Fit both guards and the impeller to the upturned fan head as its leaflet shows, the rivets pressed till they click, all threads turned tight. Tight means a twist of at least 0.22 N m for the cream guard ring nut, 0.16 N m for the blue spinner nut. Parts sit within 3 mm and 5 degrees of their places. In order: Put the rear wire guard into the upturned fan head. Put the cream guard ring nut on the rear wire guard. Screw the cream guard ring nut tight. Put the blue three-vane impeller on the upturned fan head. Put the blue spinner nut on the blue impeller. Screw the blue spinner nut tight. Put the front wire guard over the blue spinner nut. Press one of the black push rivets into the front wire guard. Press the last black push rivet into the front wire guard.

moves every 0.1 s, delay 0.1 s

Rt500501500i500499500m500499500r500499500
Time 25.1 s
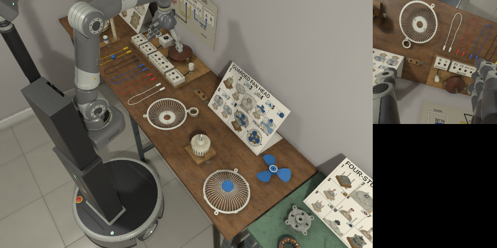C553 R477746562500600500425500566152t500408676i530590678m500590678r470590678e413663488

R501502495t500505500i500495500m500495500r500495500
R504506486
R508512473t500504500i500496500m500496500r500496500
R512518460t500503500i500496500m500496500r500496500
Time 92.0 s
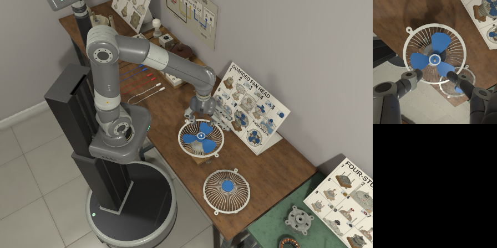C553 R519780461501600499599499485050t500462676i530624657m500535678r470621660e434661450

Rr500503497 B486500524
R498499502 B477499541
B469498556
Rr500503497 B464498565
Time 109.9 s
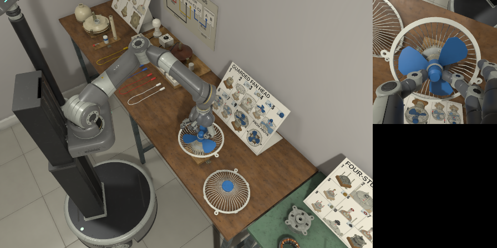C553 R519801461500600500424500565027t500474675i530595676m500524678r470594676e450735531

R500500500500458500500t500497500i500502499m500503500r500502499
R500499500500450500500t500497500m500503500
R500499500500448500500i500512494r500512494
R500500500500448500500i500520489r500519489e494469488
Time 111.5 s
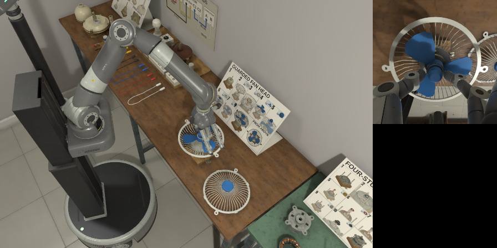C553 R519801461500600500569500428037t500469676i530625657m500529678r470621661e441685498

R500500499500449500500
R500500500500449500500r500503497
R500499500500449500500e499490479
R500499500500448500500r500503497
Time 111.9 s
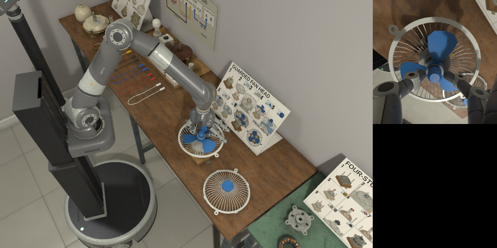C553 R519801461500600499600500499037t500469676i530625657m500529678r470619662e439680488

R500500500500449500500r500503497
R500500500500449500500r500503497
R500500500500449501500r500507494e500496484
R500500500500449501500
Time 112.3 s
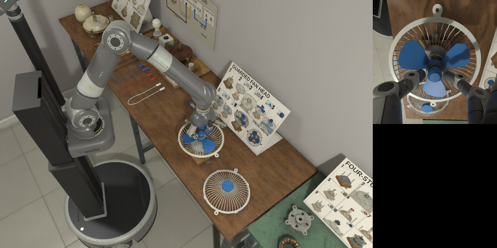C553 R519801461500600500570500571037t500469676i530625657m500529678r470617663e439677480

R500500500500449500500r500508493
R500500499500448500500r500503497
R500500500500448500500e501497488
R501500500500449500500
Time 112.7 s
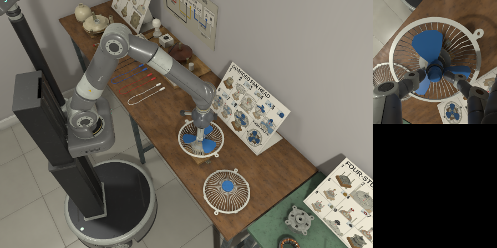C553 R519801461500600499497501600037t500469676i530625657m500529678r470625657e439676473

R500500500500449500500
R499500500501449500500
R500500500501453500500
R500500500500471500500
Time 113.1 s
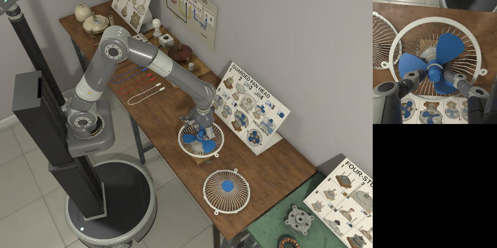C553 R519801461500600500427500568037t500469676i530625657m500529678r470625657e439675466

hold
hold
hold
Rt500504500m500495500
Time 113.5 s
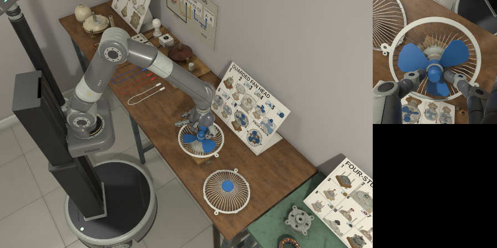C553 R519801461500600500417500555037t500469676i530625657m500529678r470625657e439675466

hold
Rt500504500m500495500
Rt500504500m500495500
Rt500504500m500499500
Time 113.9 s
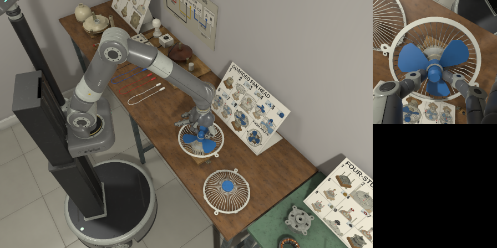C553 R519801461500600500417500556027t500473676i530625657m500524679r470625657e439675466

Rt500501500
Rt500508498i500498501m500485495r500497503
Rt500517494i500495504m500471488r500493506
Rt500524490i500493506m500461481r500493506
Rt500523490i500492506m500464482r500492506
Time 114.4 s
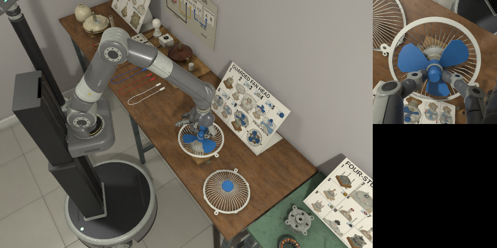C553 R519801461500600500417500556023t500475675i530620661m500522678r470619662e439675466

R500500500500511500500i500492506m500465483r500492506
R500500500500533500500t500521491i500492506m500466484r500492506e500502512
R500499500500548500500t500521492i500492505m500467485r500492505
R500499500500551500500t500520492i500492505r500492505
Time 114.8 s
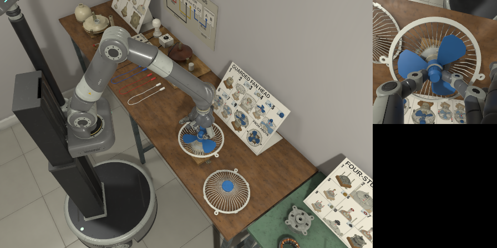C553 R519801461500600500448500586023t500475675i530610668m500522678r470610668e439675470

R500500500500551500500i500492505r500492505
R500499500499552500500i500492505m500468485r500492505
R500499500499552500500e500503517
R500499500500551500500
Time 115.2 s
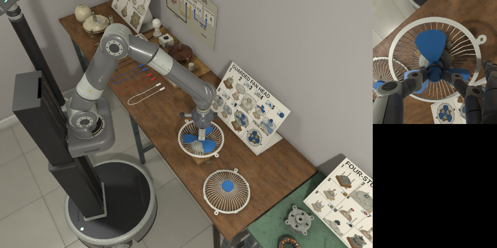C553 R519801461500600500525500597023t500475675i530601674m500522678r470601674e439676476

R500499500500551500500
R500499500500552500500e501505519
R500499500500552500500
R500499500499551500500
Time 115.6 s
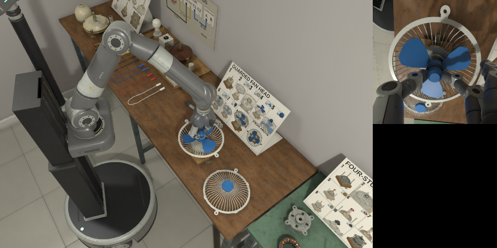C553 R519801461500600500587500549023t500475675i530599675m500522678r470599675e440678484

R500499500500551500500
R500499500500552500500e501509522
R500499500500552500500
R500499500500551500500
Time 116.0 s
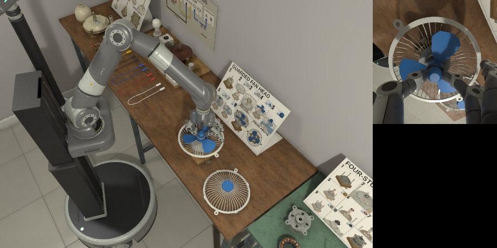C553 R519801461500600500596500471023t500475675i530599675m500522678r470599675e440682493

R500499500500551500500e502514525
R500499500500551500500
R500499501500551500500
R500499500500552500500
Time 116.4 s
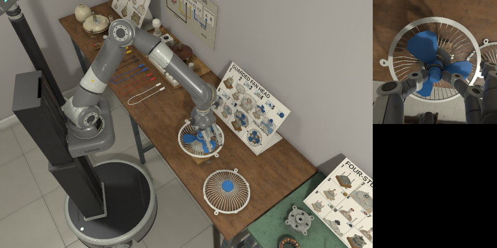C553 R519801461501600500547500412023t500475675i530599675m500522678r470599675e441689504

R500499500500552501500e505523526
R500499500500551501500
R500499500500551500500
R500499500500552500500
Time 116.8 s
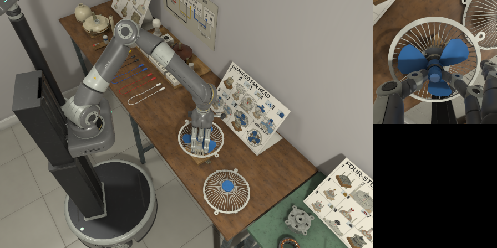C553 R519801461500600500469500405023t500475675i530599675m500522678r470599675e443699515

R501499500500552500500e506531523
R501499500500551500500
R500499500500551500500
R501499500500552500500
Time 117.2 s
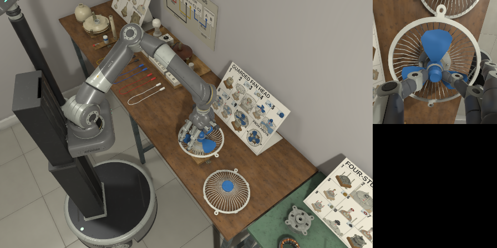C553 R519801461500600500410500457023t500475675i530599675m500522678r470599675e446713524

R501499500500552500500
R500499500500551499500
R500499499500551499500e507535510
R501499499500551500500
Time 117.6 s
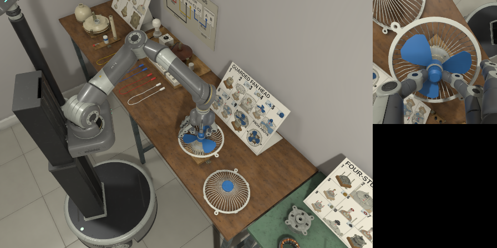C553 R519801461500600499406501534023t500475675i530599675m500522678r470599675e448728530

R501499499500540500500
R500499499501519500500
hold
hold
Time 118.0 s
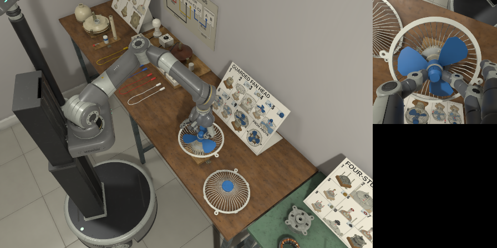C553 R519801461500600500425500566023t500476675i530599675m500522678r470599675e450735531

Rt500515495m500476491
Rt500505499m500491498
Rt500499500m500501500
R500499500500496500500t500498500m500502500
R500499500500477500500t500497499m500502499
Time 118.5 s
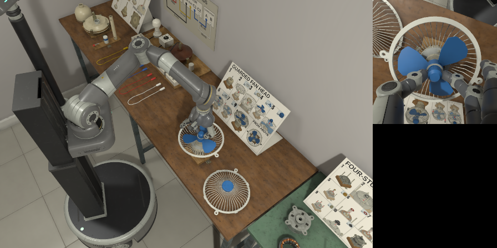C553 R519801461500600500423500564028t500474676i530599675m500525679r470599675e450734531

R499500499500457500500t500496499m500503499
R499500499500449500500t500497500
R500500499499449500500i500505497m500503500r500505497
R500500500499449500500i500514491r500514491e493470490
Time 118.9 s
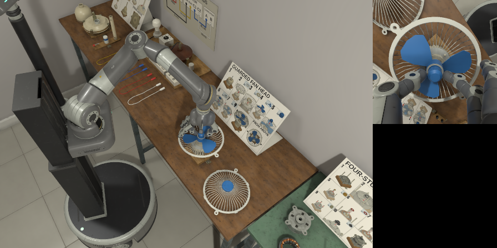C553 R519801461500600500400500498034t500470675i530600674m500528678r470600674e447720527

R499500500500448500500t500499500i500519487r500519487
R499499500500448500500i500515489
R500499500500449500500i500512491r500512491
R500499500500449500500i500507494r500507494e495473481
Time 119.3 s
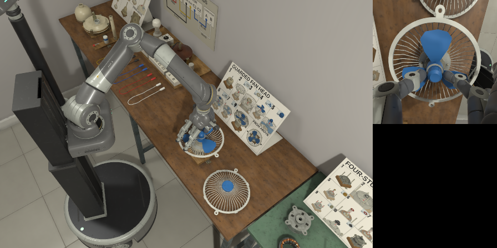C553 R519801461500600500432500426035t500470675i530620661m500528678r470620661e444706520

R500500500500449500500i500504496r500504496
R499500500500449500500i500502498r500501499
R499499500500449500500
R500499500500449500500r500503497
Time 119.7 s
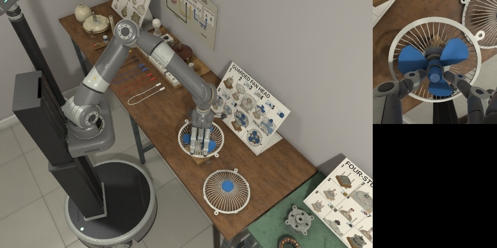C553 R519801461500600500506500400036t500469675i530624657m500528678r470621660e442694509

R500500500500449500500r500504496e496480476
R500500500500449500500r500504496
R500499500500449500500r500503497
R500499499500448500500e498485476
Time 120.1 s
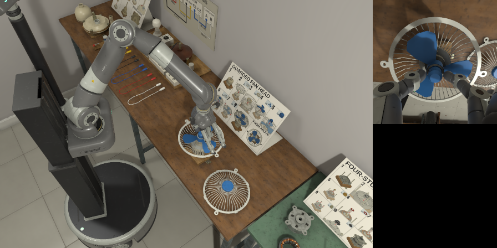C553 R519801461500600500576500435036t500469675i530624657m500528678r470620661e440685498

R500499499500449500500
R500500500500449500500r500503497
R500500500500449500500r500503497
R500500500500449500500r500506495e499492481
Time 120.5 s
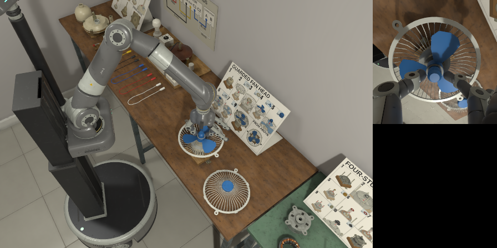C553 R519801461500600500600500509036t500469675i530624657m500528678r470618663e439680488

R500500500500449501500r500507494
R500500500500449501500r500507493
R500499499500449500500r500503497
R500499500500448500500r500502498e498495485
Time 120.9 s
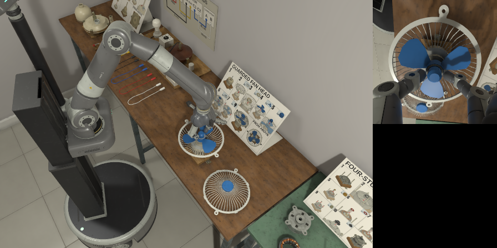C553 R519801461500600499563500578036t500469675i530624657m500528678r470622659e439677479

R500500501500449500500
R500500501501449500500r500504496
R500500499500449500500
R500500499500449500500
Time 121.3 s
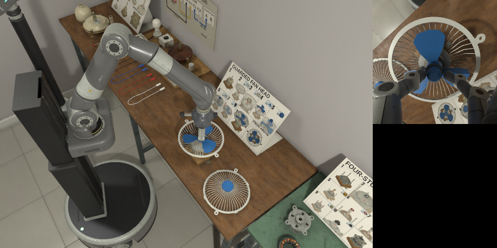C553 R519801461500600500488500599036t500469675i530624657m500528678r470622659e439675472

R500500501500449500500r500504496e500499489
R500500500500448500500
R499500500500452501500
R500500499500471500500
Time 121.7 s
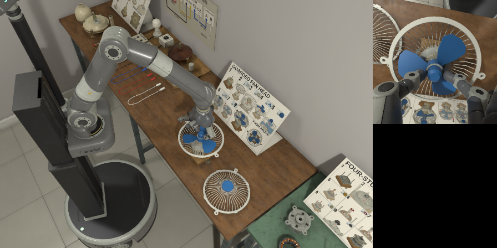C553 R519801461500600500421500562036t500469675i530624657m500528678r470622660e439675467

R501500500500491500500
hold
hold
Rt500503500m500496500r500503497
